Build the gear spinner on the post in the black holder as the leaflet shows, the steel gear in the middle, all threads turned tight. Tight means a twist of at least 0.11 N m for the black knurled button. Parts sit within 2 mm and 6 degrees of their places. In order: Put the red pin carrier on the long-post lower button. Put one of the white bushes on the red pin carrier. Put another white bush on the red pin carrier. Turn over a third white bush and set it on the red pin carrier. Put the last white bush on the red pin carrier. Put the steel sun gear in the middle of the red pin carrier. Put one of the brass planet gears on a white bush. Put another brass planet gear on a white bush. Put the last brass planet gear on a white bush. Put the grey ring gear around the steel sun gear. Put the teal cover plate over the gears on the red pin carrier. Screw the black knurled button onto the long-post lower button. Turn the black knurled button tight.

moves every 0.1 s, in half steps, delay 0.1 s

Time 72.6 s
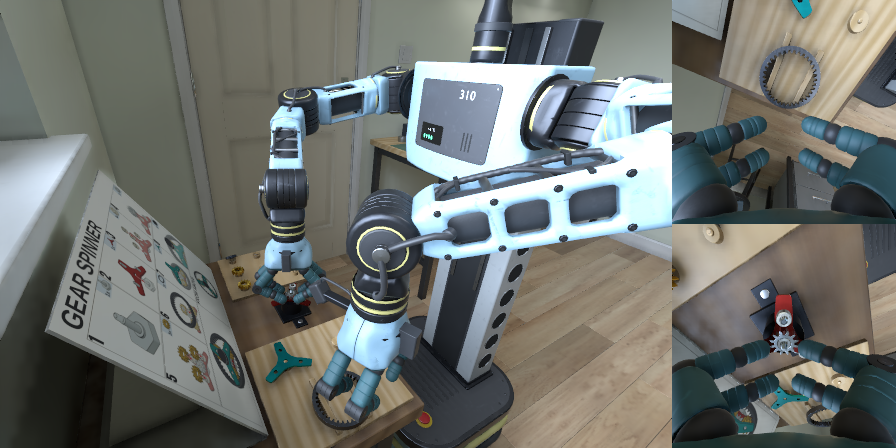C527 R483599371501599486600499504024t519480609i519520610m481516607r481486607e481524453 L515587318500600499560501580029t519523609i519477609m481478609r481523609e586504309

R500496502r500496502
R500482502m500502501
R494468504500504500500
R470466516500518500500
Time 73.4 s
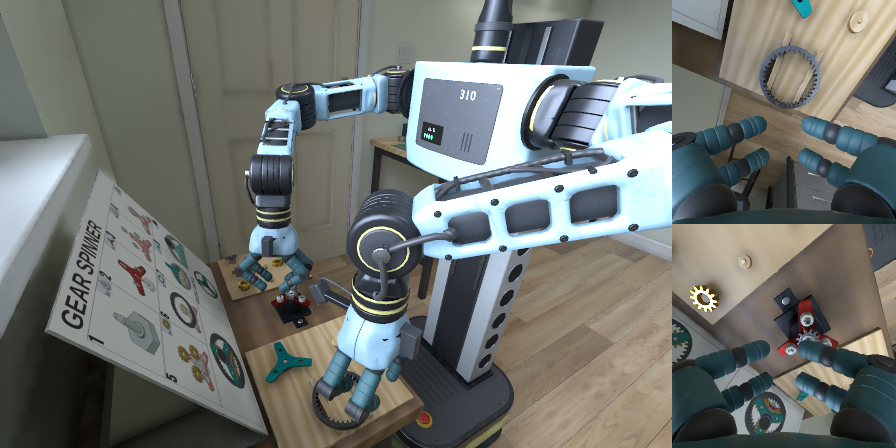C527 R471595376498599485598499480023t519480609i519520609m481519609r481481609e479522459 L515587318500600499561501580029t519523609i519477609m481478609r481523609e586504309

R379520561496572504500
R407530549496556502500
R438536535498538502500
R468530520
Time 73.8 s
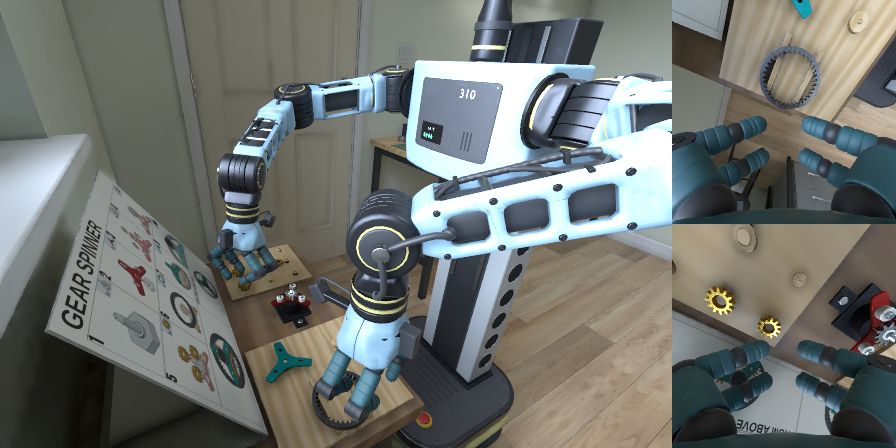C527 R456598383492599485588499452023t519480609i519519609m481519609r481481609e478523463 L515587318500600499560501580029t519523609i519477609m481478609r481523609e586504309

R486518510
hold
hold
hold
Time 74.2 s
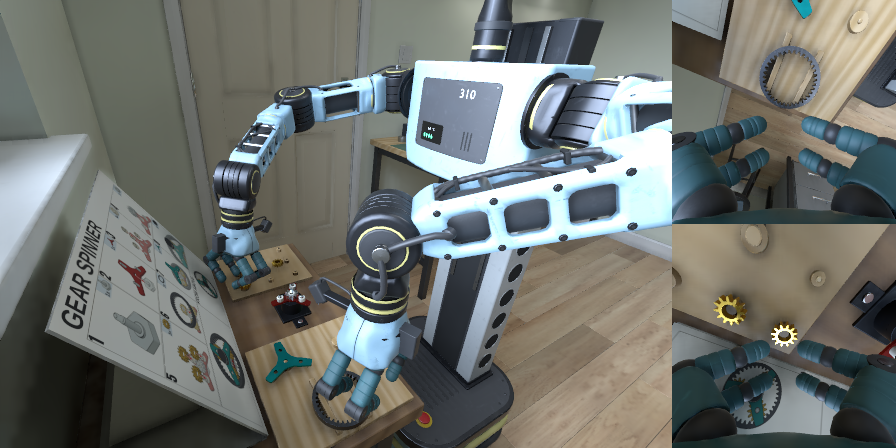C527 R453601385491599486585500447023t519480609i519519609m481519609r481481609e478525464 L515587318500600499560501580029t519523609i519477609m481478609r481523609e586504309

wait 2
R502506502t500498499i500502500m500502500r500498500
R502512504
R502518504t500499500r500498500
R502518504
R502514502
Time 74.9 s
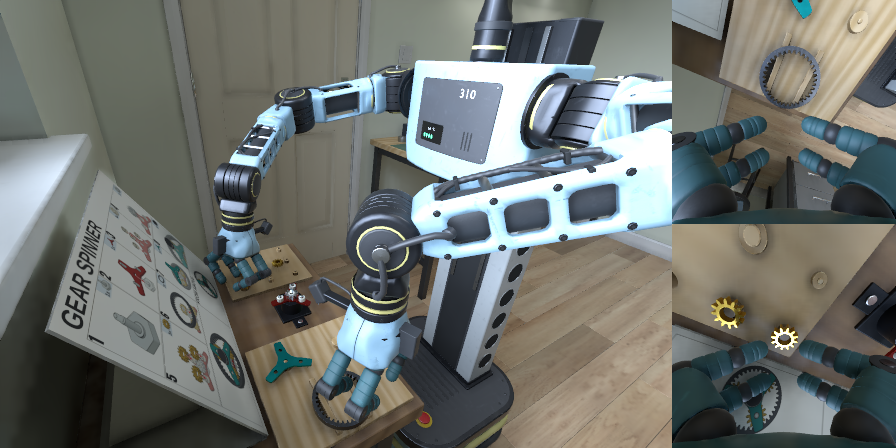C527 R454603385491599486585500447026t519479609i519521609m481521609r481479609e478526464 L515587318500600499560501580029t519523609i519477609m481478609r481523609e586504309

hold
hold
hold
hold
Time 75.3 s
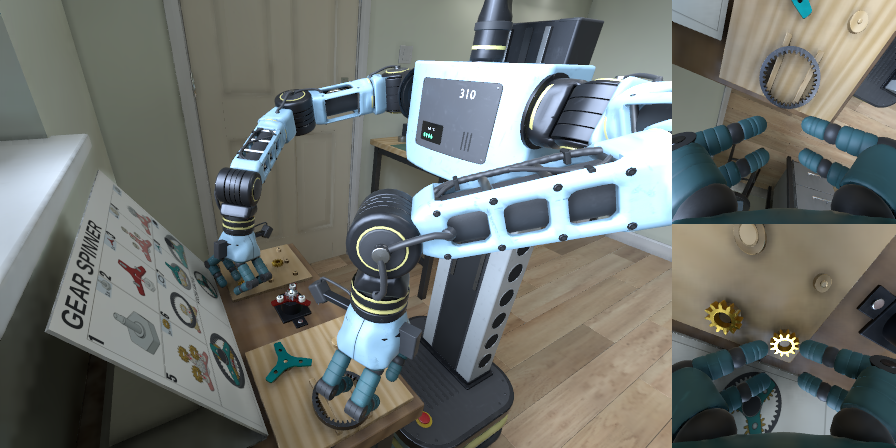C527 R454605385491599486585500447026t519479609i519521609m481521609r481479609e478526463 L515587318500600499560501580029t519523609i519477609m481478609r481523609e586504309

Rt500505500i500495500m500495500r500505500
hold
Rt500505500i500495500r500505500
Rt500505500i500495500m500495500r500505500
Rt500500499i500501500m500495500r500505500
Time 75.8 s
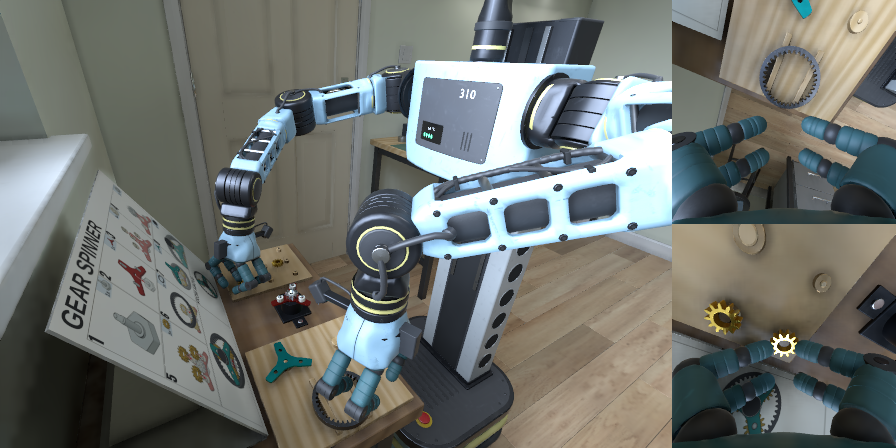C527 R454605385491599486585500447017t519484609i519517609m481517609r481483609e478526463 L515587318500600499560501580029t519523609i519477609m481478609r481523609e586504309

Rt500502499i500497499m500498499r500502499
Rt500503497i500494496m500497497r500503497
Rt500505498i500493497m500496497r500504497
Ri500493496r500504497
Rt500506497i500492495
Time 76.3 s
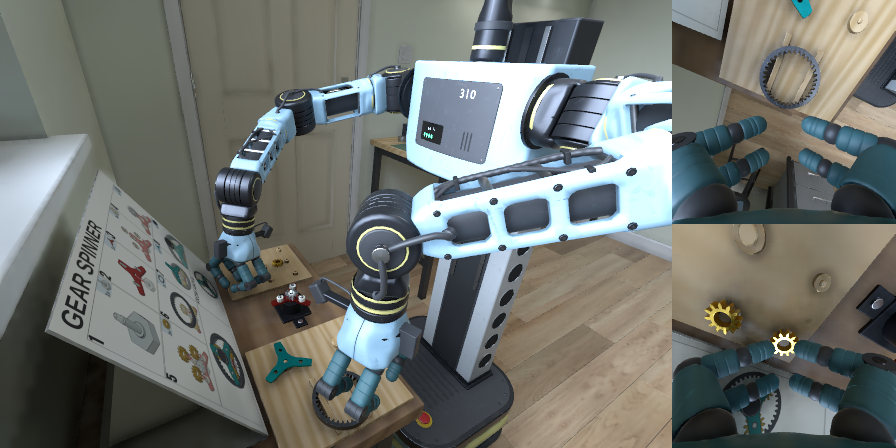C527 R454604385491599486585500447016t519485609i519516609m481512607r481488607e478526463 L515587318500600499560501580029t519523609i519477609m481478609r481523609e586504309

Ri500491495m500498499r500503499
Rm500498499r500502499
Rt500507496i500490494m500498498r500502499
Ri500489494m500498499r500502499
Ri500488493m500498499r500502499
R500496502t500508495m500498499r500502499
R500488502
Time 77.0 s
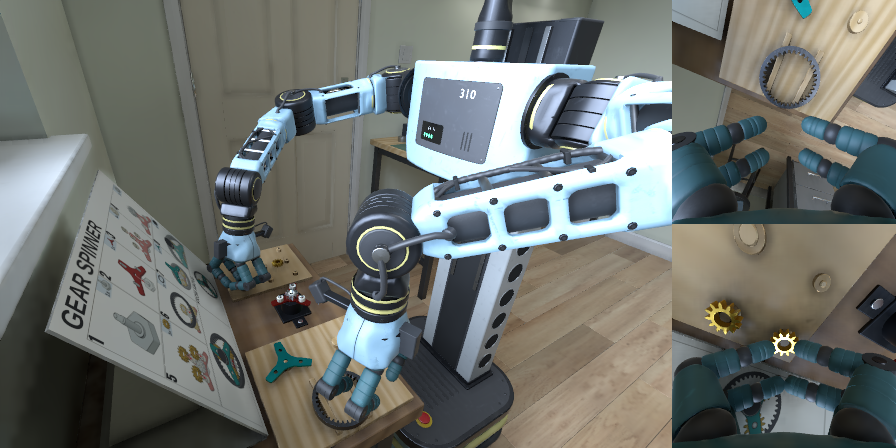C527 R454604385491599486585500447015t519485609i519516609m481507604r481493604e478526463 L515587318500600499560501580029t519523609i519477609m481478609r481523609e586504309

R502466500500502502500
R506438498t500505497i500491494m500501501r500498501e494468506
R526430484500508500500t500503498i500493496m500504502r500496502e496460492
R558442459500514498500
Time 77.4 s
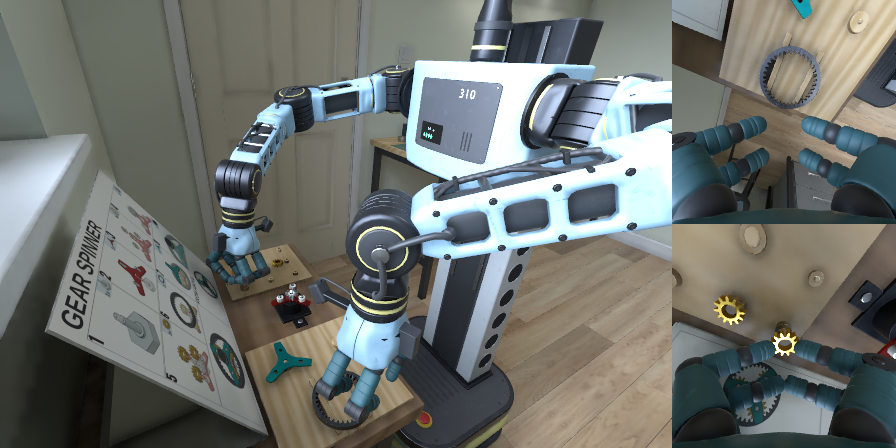C527 R454599385490598486584500446015t519485609i519517610m481508605r481492605e478524464 L515587318500600499560501580029t519523609i519477609m481478609r481523609e586504309

R587462437500520498500t500504498i500492495m500502501r500498501
R605480423502524498500
R601496429502522498500m500499500r500501500
R579512445500518498500t500506497i500491494m500498499r500502499
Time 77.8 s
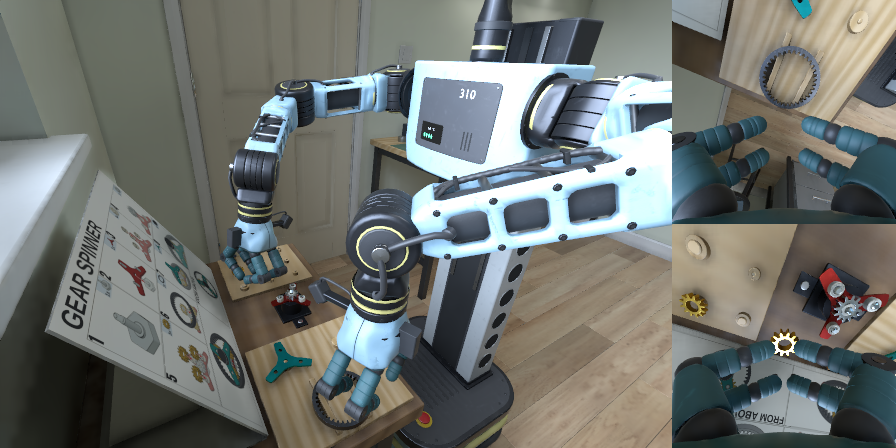C527 R466593375490599487578500438015t519485609i519516610m481510606r481490606e479520458 L515587318500600499560501580029t519523609i519477609m481478609r481523609e586504309

R552518467500512498500t500506496i500490493m500497498r500503498
R526516484i500491494m500499499r500501499
Rt500504498i500493496m500502502r500498502
Rm500503502r500497502
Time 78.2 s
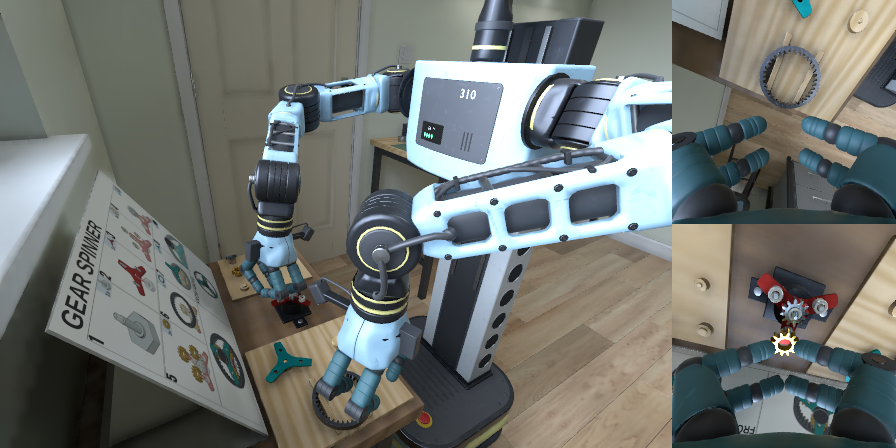C527 R474596370490599488574500433015t519485609i519517610m481508605r481492605e482522451 L515587318500600499560501580029t519523609i519477609m481478609r481523609e586504309

hold
hold
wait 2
R502504504500502498500
R502510502502504496500
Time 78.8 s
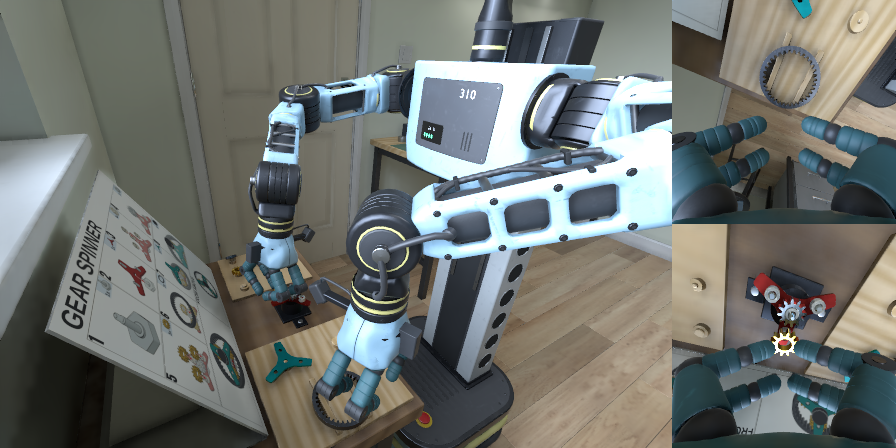C527 R474596369490599488574499433015t519485609i519516610m481511607r481489607e482522450 L515587318500600499560501580029t519523609i519477609m481478609r481523609e586504309

R502512502
R502512502
R502512502
R502514502
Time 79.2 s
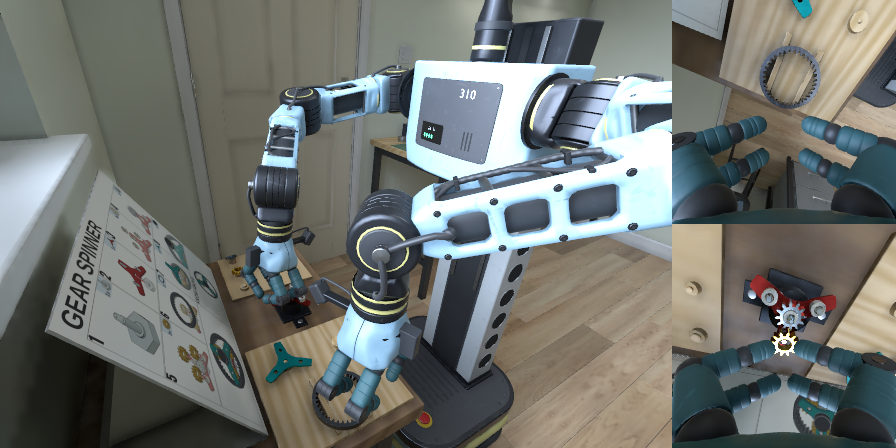C527 R475598369492599489573499431015t519485609i519516610m481511607r481489607e483524449 L515587318500600499560501580029t519523609i519477609m481478609r481523609e586504309

hold
hold
hold
hold
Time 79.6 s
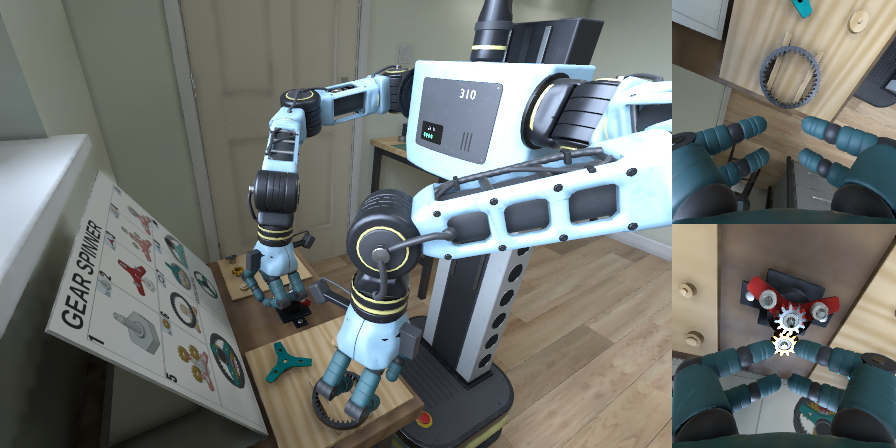C527 R475599369492599489573499431015t519485609i519516610m481511607r481489607e483525449 L515587318500600499560501580029t519523609i519477609m481478609r481523609e586504309

hold
hold
Rt500502499i500496498
Rt500501500i500499500
Rt500498500i500502500m500502500r500498500
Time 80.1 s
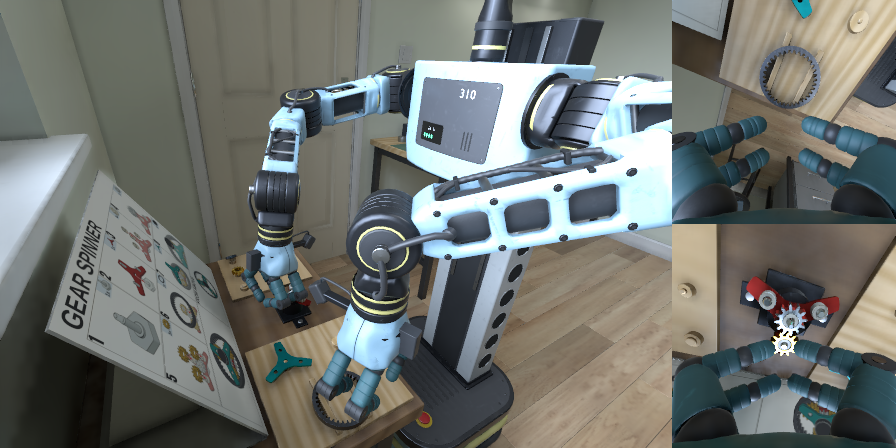C527 R475599369491599489573499431015t519485609i519516610m481511607r481489607e483525449 L515587318500600499560501580029t519523609i519477609m481478609r481523609e586504309

Rt500496500i500504500m500504500r500496500
Rt500493500i500506500m500508501r500492501
Rt500495500i500504500m500508502r500492502
R500500504r500493502
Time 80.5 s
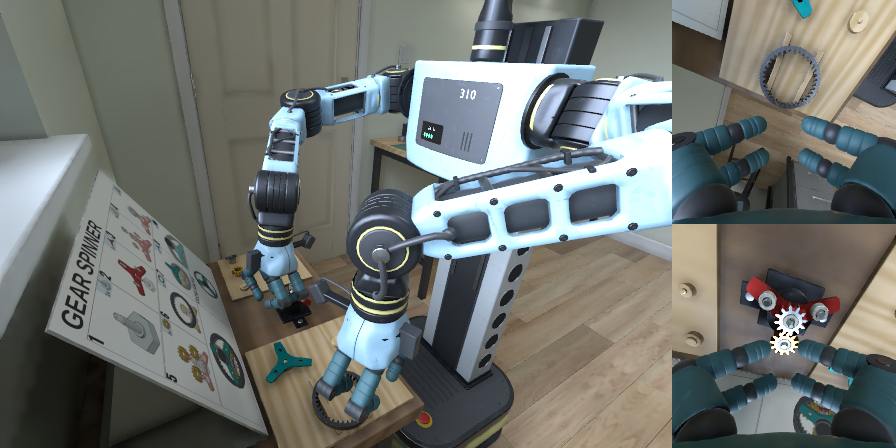C527 R475599369491599489573499431025t519480610i519521610m481516607r481484607e483525449 L515587318500600499560501580029t519523609i519477609m481478609r481523609e586504309

Ri500500499m500504501
R500494504i500500499m500502501
R500480502
R494468508498498500500
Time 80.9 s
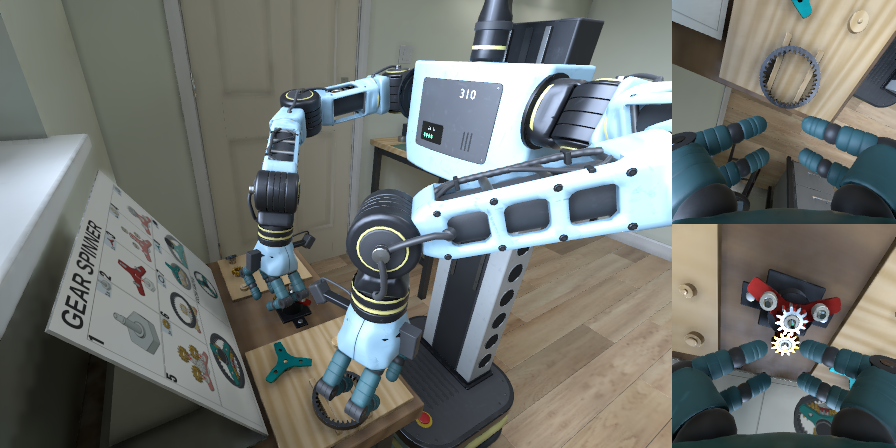C527 R475599369491599489573499431027t519478610i519521609m481521609r481479609e483525449 L515587318500600499560501580029t519523609i519477609m481478609r481523609e586504309

R476464526498492502500e484478524
R455472548498484502500e477480548
R433486571498478502500e473486566
R417498587498472502500e473496582
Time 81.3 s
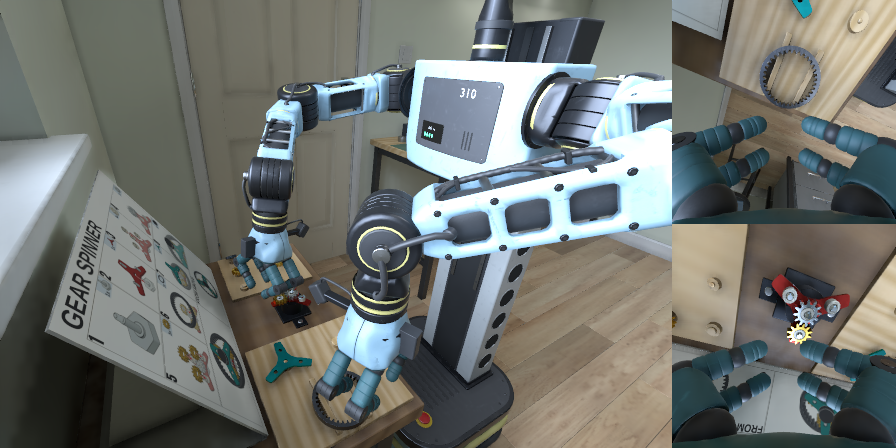C527 R471595373491599488576499435027t519478610i519522609m481521609r481479609e481522453 L515587318500600499561501580029t519523609i519477609m481478609r481523609e586504309

R409506597498470502500e475498586
R407512599498468504500
R409516599498470504500
R421522585498474504500
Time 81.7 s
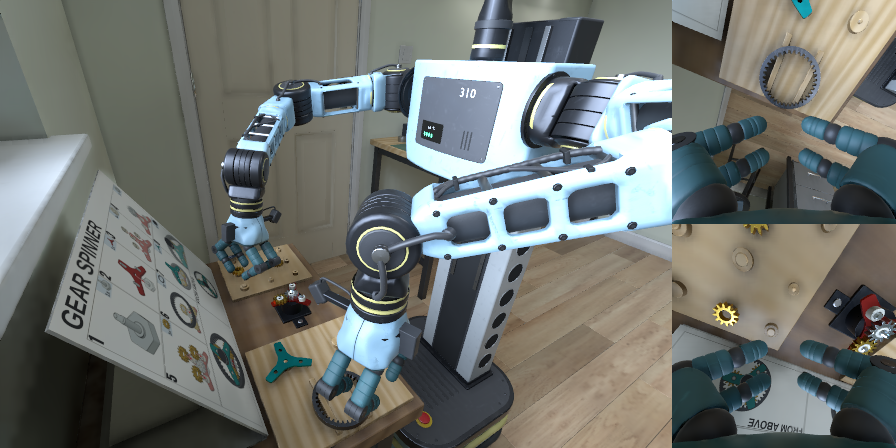C527 R457596387492599485585499448027t519478610i519522609m481521609r481479609e477521466 L515587318500600499560501580029t519523609i519477609m481478609r481523609e586504309

R443530563500480502500 L502498502
R466532538
R486526518
R494514508
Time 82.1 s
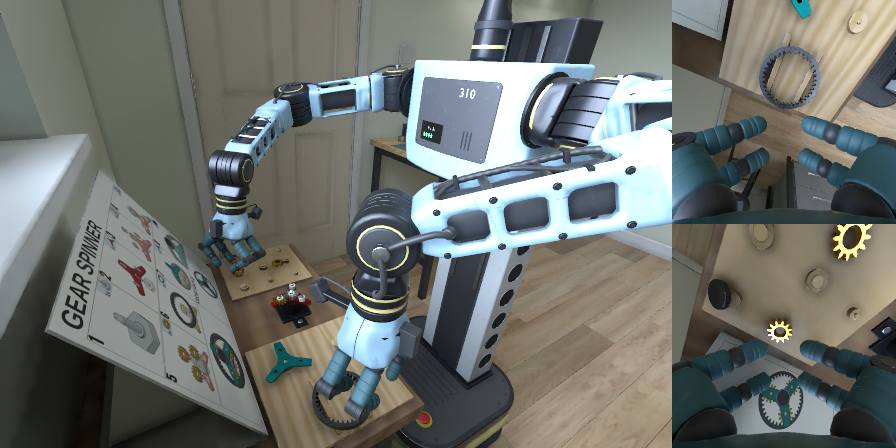C527 R448600396493598484590500457027t519478610i519522609m481521609r481479609e476523474 L515587318500600499560501580029t519523609i519477609m481478609r481523609e586504309

hold
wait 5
R502498502
hold
R502498500
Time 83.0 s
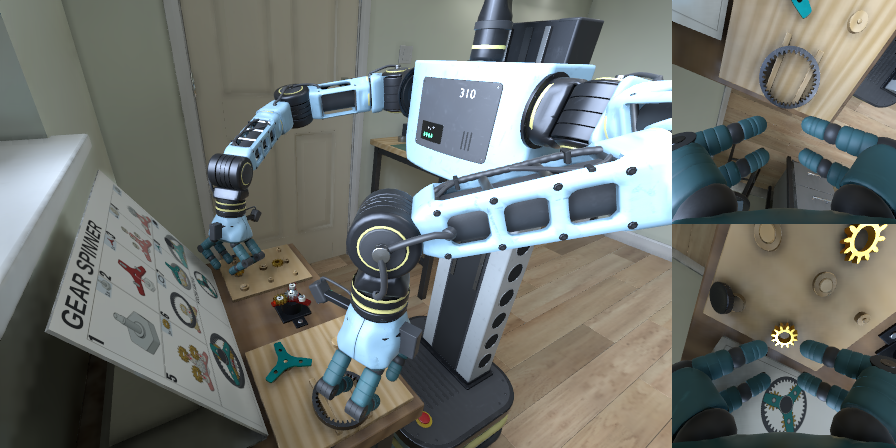C527 R447601397493599484590500457027t519478610i519522609m481521609r481479609e476524474 L515587318500600499560501580029t519523609i519477609m481478609r481523609e586504309

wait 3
R502506502
R502512500
R502518500
R502518500
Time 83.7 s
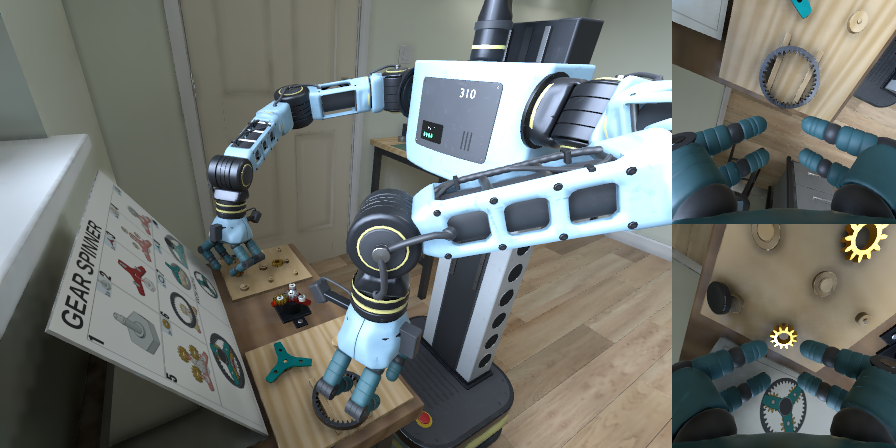C527 R447602396493599484590500457027t519478610i519522609m481521609r481479609e476524474 L515587318500600499560501580029t519523609i519477609m481478609r481523609e586504309

hold
R502506502
hold
hold
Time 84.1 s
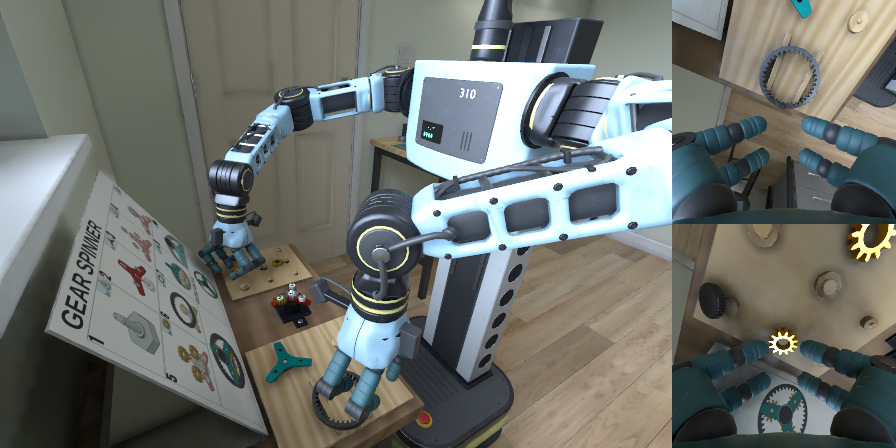C527 R448604396493599484590500457027t519478610i519522609m481521609r481479609e476526473 L515587318500600499560501580029t519523609i519477609m481478609r481523609e586504309

hold
Rt500506499i500495500m500495500r500505500
hold
Rt500505500i500495500m500495500r500505500
Rt500503500i500495500m500495500r500505500
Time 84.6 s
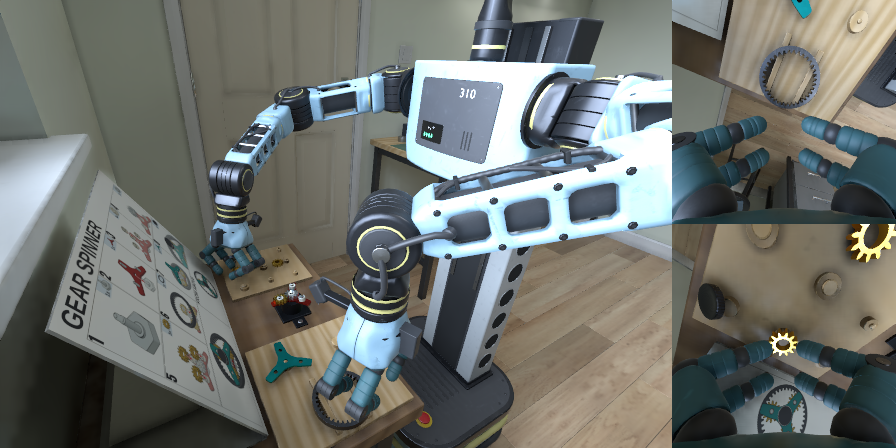C527 R448605396493599484590500457018t519483609i519518609m481517609r481483609e476526473 L515587318500600499560501580029t519523609i519477609m481478609r481523609e586504309

Rt500499500i500495500m500495500r500505500
Rt500502499i500497499m500498499r500502499
Rt500504497i500495496m500496497r500503497
Rt500506497r500503497
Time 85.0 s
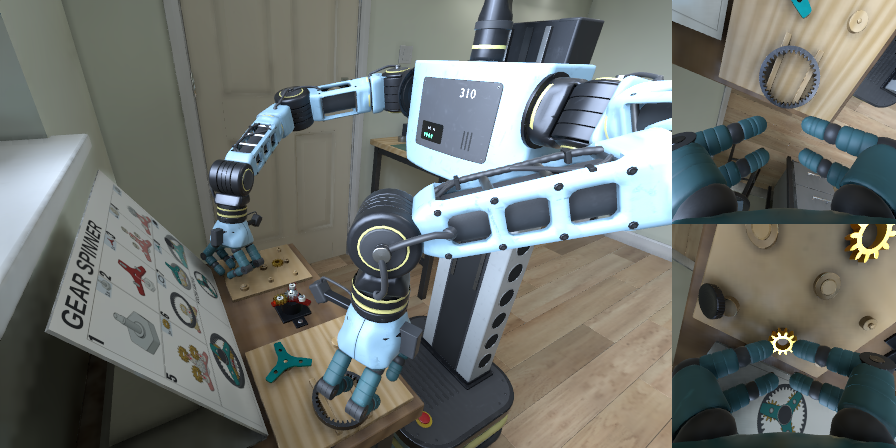C527 R448604396493599484590500457016t519483609i519515609m481513608r481487608e476526473 L515587318500600499560501580029t519523609i519477609m481478609r481523609e586504309

Rt500506497i500494496m500496497r500504497
Ri500493495m500497498
Rt500506497i500491495r500503499
Rm500498499r500502499
Rt500507496i500490494m500497499r500502499
hold
R502490502t500508496i500489493m500498499r500502499
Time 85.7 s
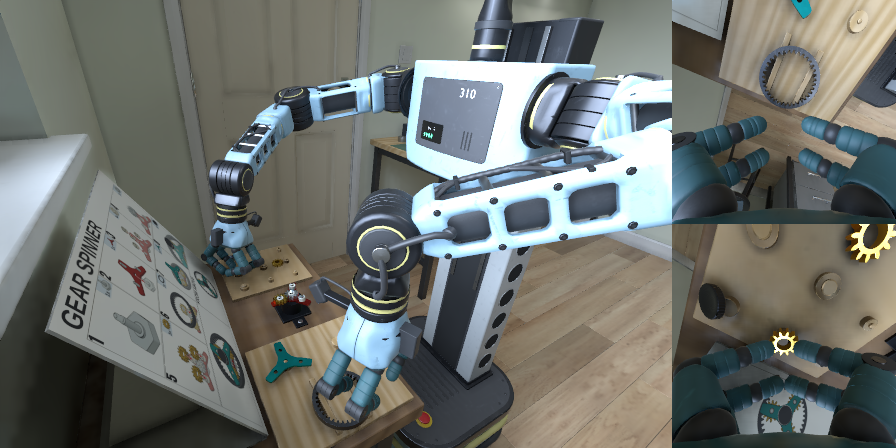C527 R448604396493599484590500457015t519484609i519516609m481507605r481492605e476526473 L515587318500600499560501580029t519523609i519477609m481478609r481523609e586504309

R502478500
R508450496500496502500e496472506
R518430490500486502500
R550434469500460502500
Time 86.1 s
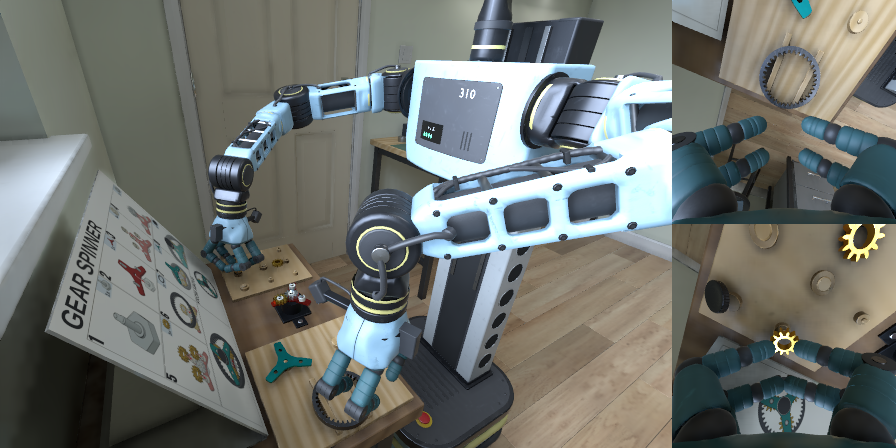C527 R448599396492598484591501459015t519485609i519516609m481507605r481493604e476523474 L515587318500600499560501580029t519523609i519477609m481478609r481523609e586504309

R583454447500434500500
R611476431502412500500
R625490423502400500500e509500438
R633496421502394500500e515506428
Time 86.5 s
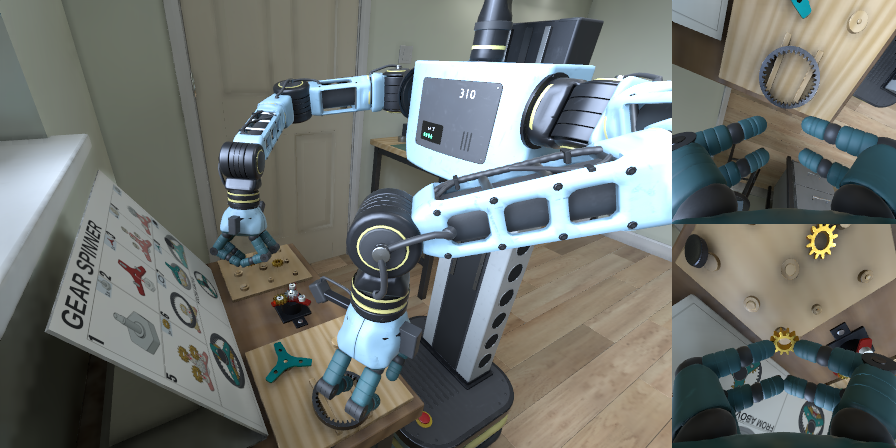C527 R460593388497599483599501490015t519485609i519516610m481507605r481493604e476521472 L515587318500600499560501580029t519523609i519477609m481478609r481523609e586504309

R635498423500392500500e519508420
R635498425500392500500i500489493e523506420
R629500431500396500500t500507496
R603508445500416500500
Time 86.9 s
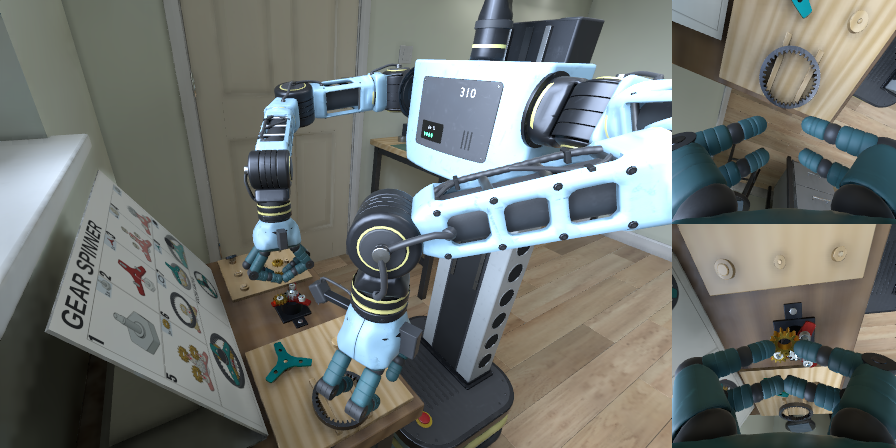C527 R481593376506599485589501545015t519485609i519516610m481507605r481493604e478521460 L515587318500600499560501580029t519523609i519477609m481478609r481523609e586504309

R576518461500438500500
R544518480
R522512492498482500500
R508504500
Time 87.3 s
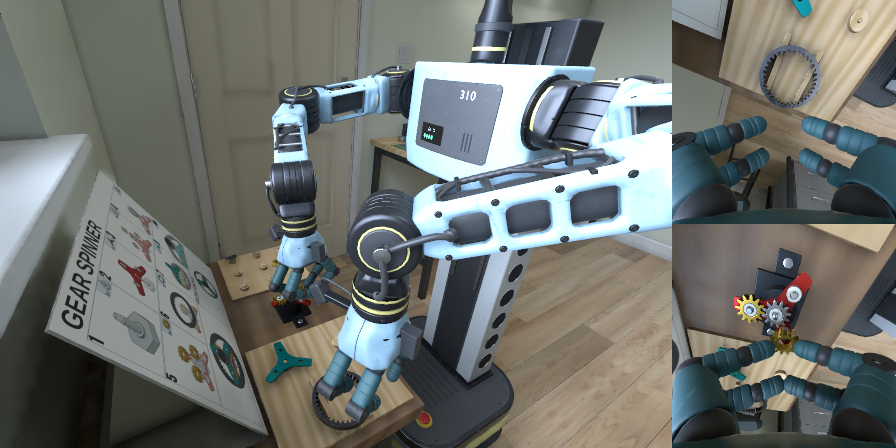C527 R492596369511599489570501572015t519485609i519516610m481507605r481493604e482523451 L515587318500600499560501580029t519523609i519477609m481478609r481523609e586504309

hold
hold
hold
Rt500506496m500500499r500500501
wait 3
R500498502502498496500m500499500r500501499
